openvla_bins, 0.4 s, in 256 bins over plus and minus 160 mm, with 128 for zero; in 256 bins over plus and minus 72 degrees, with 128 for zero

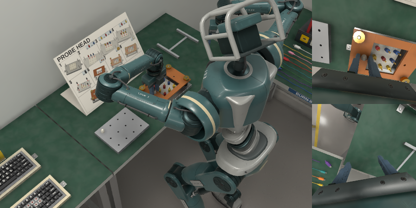R 304 -298 1803, 0 62 78, -100 -6 5, 80. L -7 -62 1691, 1 62 78, 68 -58 45, 24. Base. Camera 1357, -1 -62 -78

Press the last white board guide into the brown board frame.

128 128 128 128 128 128 184 123 123 115 128 128 128 57 128 128 128
